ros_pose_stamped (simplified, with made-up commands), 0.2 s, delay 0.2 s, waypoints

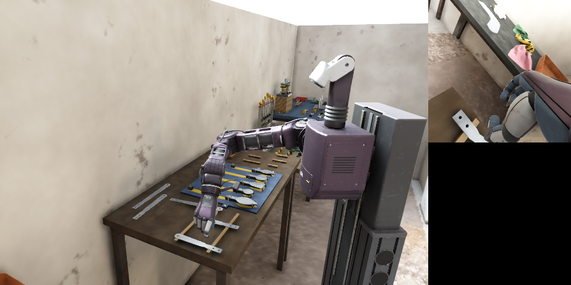R 438 92 905, 1 3 -100, 28 96 3, 19, tips 14 17 91, 14 61 92, 5 37 62, -8 33 56, -18 33 50. Base. Camera 452 850 1462, -3 -95 -32, -100 3 1
pose: {position: {x: 0.4384, y: 0.0915, z: 0.9048}, orientation: {x: 0.142, y: 0.990, z: 0.015, w: 0.003}}
gripper: {position: 0.0191}
thumb: {thumb_x: 0.0141, thumb_y: 0.0173, thumb_z: 0.0908}
index: {index_x: 0.0138, index_y: 0.0613, index_z: 0.0917}
middle: {middle_x: 0.0054, middle_y: 0.0368, middle_z: 0.0620}
ring: {ring_x: -0.0079, ring_y: 0.0335, ring_z: 0.0557}
little: {little_x: -0.0176, little_y: 0.0333, little_z: 0.0495}
base: {forward: 0.0000, left: 0.0000, turn_left: 0.000}

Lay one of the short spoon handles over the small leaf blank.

pose: {position: {x: 0.4157, y: -0.0499, z: 0.8797}, orientation: {x: 0.210, y: 0.977, z: 0.023, w: 0.010}}
gripper: {position: 0.0186}
thumb: {thumb_x: 0.0140, thumb_y: 0.0176, thumb_z: 0.0907}
index: {index_x: 0.0139, index_y: 0.0606, index_z: 0.0916}
middle: {middle_x: 0.0054, middle_y: 0.0368, middle_z: 0.0621}
ring: {ring_x: -0.0080, ring_y: 0.0335, ring_z: 0.0558}
little: {little_x: -0.0174, little_y: 0.0333, little_z: 0.0496}
base: {forward: 0.0001, left: 0.0008, turn_left: 0.001}
